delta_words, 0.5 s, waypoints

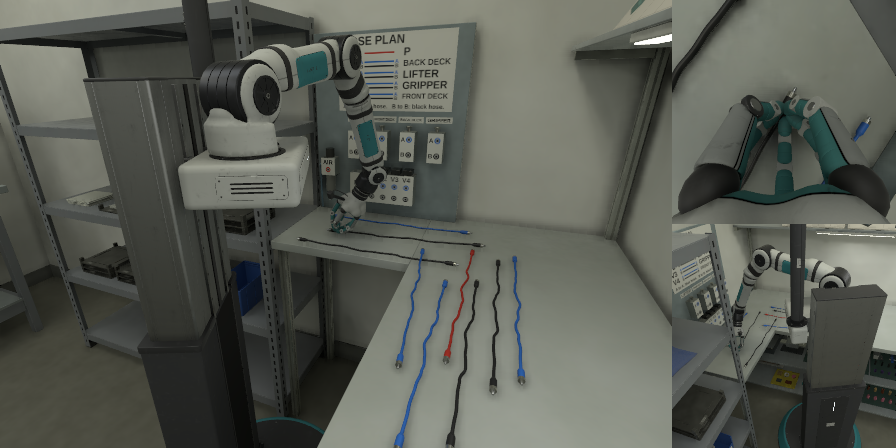R -6 510 1240, -51 85 16, 53 16 83, 7, tips 0 -11 145, 10 -3 145, 6 9 145, -7 11 146, -13 -6 146. Base. Camera 530, -1 37 93, 100 2 0

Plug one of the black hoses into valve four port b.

R right 6 up 25 near 2 tipaway 0 open 3t500498501i502499501m501502501r499499501l501504501 B500500500
